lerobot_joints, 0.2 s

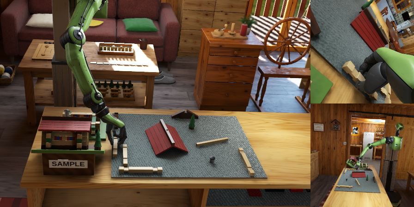R joints -43 63 54 17 48, 189 -696 29, 0 -36 -93, 100 2 -1, 13, tips 15 34 124, 23 62 125, 6 62 125, -10 40 63. Torso joints 815. Base. Camera 167 -2123 1036, 11 87 -49, 99 -8 8
{"j1.pos": -42.7, "j2.pos": 63.0, "j3.pos": 54.3, "j4.pos": 17.4, "j5.pos": 47.7, "grip.pos": 14, "thumb_x.pos": 15.4, "thumb_y.pos": 33.6, "thumb_z.pos": 124.1, "index_x.pos": 23.5, "index_y.pos": 62.3, "index_z.pos": 125.1, "middle_x.pos": 6.3, "middle_y.pos": 61.7, "middle_z.pos": 125.1, "ring_x.pos": -10.0, "ring_y.pos": 40.1, "ring_z.pos": 63.0, "t1.pos": 815.5, "forward.pos": 0.0, "left.pos": 0.0, "turn_left.pos": 0.0}

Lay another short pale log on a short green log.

{"j1.pos": -48.1, "j2.pos": 68.6, "j3.pos": 54.8, "j4.pos": 22.3, "j5.pos": 55.6, "grip.pos": 0, "thumb_x.pos": 16.4, "thumb_y.pos": 45.6, "thumb_z.pos": 120.1, "index_x.pos": 22.5, "index_y.pos": 56.2, "index_z.pos": 123.3, "middle_x.pos": 5.9, "middle_y.pos": 55.1, "middle_z.pos": 122.2, "ring_x.pos": -10.0, "ring_y.pos": 40.1, "ring_z.pos": 60.7, "t1.pos": 815.6, "forward.pos": 0.1, "left.pos": 0.0, "turn_left.pos": 0.0}
